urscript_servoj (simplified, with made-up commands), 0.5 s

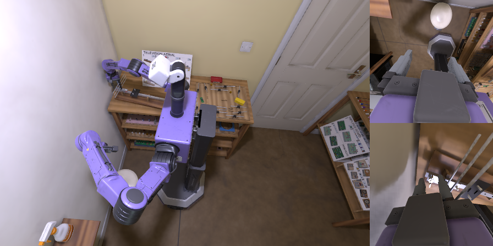R joints 107 9 -28 51 48 -72 51, 614 -453 108, 0 0 -100, -89 -45 0, 35. L joints 170 53 27 126 -24 -95 74, 379 251 323, 0 0 -100, 0 -100 0, 94. Torso joints 783. Base. Camera -23 563 1233, 3 -56 -83, -99 -13 6
right: servoj([1.8730, 0.1542, -0.4930, 0.8954, 0.8378, -1.2497, 0.8976])
right: rq_move(160)
left: servoj([2.9643, 0.9261, 0.4754, 2.2042, -0.4149, -1.6561, 1.2836])
left: rq_move(0)
set_torso([0.783])
set_base([0.000, 0.000, 0.0000])

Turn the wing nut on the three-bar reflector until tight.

right: servoj([1.9073, 0.2338, -0.3286, 0.8925, 0.6054, -1.2136, -0.4187])
left: servoj([2.9627, 0.9261, 0.4754, 2.2050, -0.4171, -1.6542, 1.2836])
set_base([0.000, 0.000, 0.0002])
